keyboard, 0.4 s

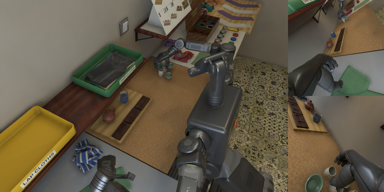R 126 971 1225, -7 100 -1, -99 -7 -8, 50, tips 15 14 125, 21 79 126, 4 79 125, -13 80 121, -27 81 109. L -144 923 424, -1 99 10, 8 10 -99, 46, tips 15 -16 124, 21 -77 125, 4 -78 125, -13 -78 122, -28 -80 109. Base. Camera 1047, 0 72 70, 100 0 0

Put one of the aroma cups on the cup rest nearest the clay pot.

R> d1 f14 s1 x2 thumb 1 1 0 middle 0 -1 0 little 0 -1 0
